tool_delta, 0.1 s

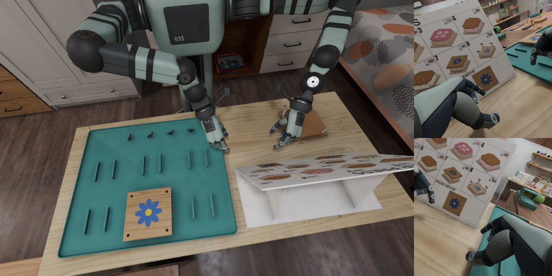R 45 549 317, 46 89 3, 5 1 -100, 30, tips 13 10 105, 12 69 106, 5 37 62, -9 34 55. L 209 551 327, -48 88 -2, -6 -1 100, 29, tips 12 -10 104, 13 -69 105, 5 -36 62, -9 -34 55. Base. Camera 619, -3 85 52, 100 4 0

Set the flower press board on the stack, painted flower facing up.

R454510477501500498499t500500500i500500500m500500500r500500500 L544491525500500499499t500500500i500499500m500500500r500500500 B500500500
